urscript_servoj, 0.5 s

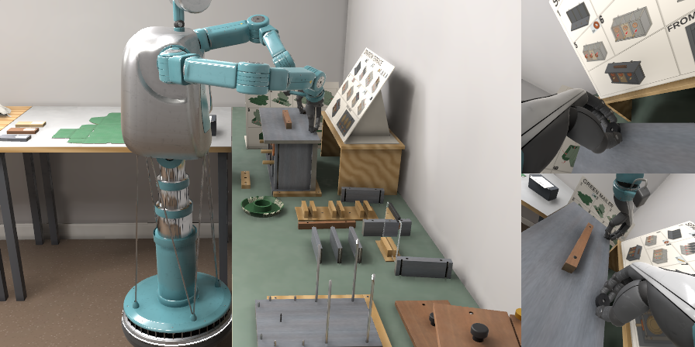R joints 96 42 -99 92 105 -48 -24, 514 -127 224, 0 -1 -100, 37 93 -1, 19, tips 15 31 124, 24 65 125, 6 63 125. L joints 107 19 -113 101 66 -89 122, 513 121 225, 1 1 -100, -78 -63 -1, 18, tips 17 -29 124, 25 -61 125, 7 -64 125. Torso joints 376. Base. Camera 239 -2033 788, 5 93 -36, 100 -4 2
servoj([1.6789, 0.7271, -1.7324, 1.6103, 1.8300, -0.8327, -0.4262]) # right
rq_move(206) # right
set_thumb([0.015, 0.031, 0.124]) # right
set_index([0.024, 0.065, 0.125]) # right
set_middle([0.006, 0.063, 0.125]) # right
servoj([1.8720, 0.3400, -1.9688, 1.7583, 1.1506, -1.5519, 2.1332]) # left
rq_move(206) # left
set_thumb([0.017, -0.029, 0.124]) # left
set_index([0.025, -0.061, 0.125]) # left
set_middle([0.007, -0.064, 0.125]) # left
set_torso([0.376])
set_base([0.000, 0.000, 0.0000])

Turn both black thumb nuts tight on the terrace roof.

servoj([1.7544, 0.7207, -1.8326, 1.9049, 1.0398, -0.9502, 1.0042]) # right
rq_move(246) # right
set_thumb([0.019, 0.059, 0.112]) # right
set_index([0.022, 0.051, 0.121]) # right
set_middle([0.006, 0.051, 0.119]) # right
servoj([1.9130, 0.6053, -2.0248, 1.9327, 0.9856, -1.0306, 1.4317]) # left
rq_move(246) # left
set_thumb([0.018, -0.057, 0.113]) # left
set_index([0.022, -0.049, 0.121]) # left
set_middle([0.006, -0.050, 0.119]) # left
set_base([0.000, 0.000, 0.0001])
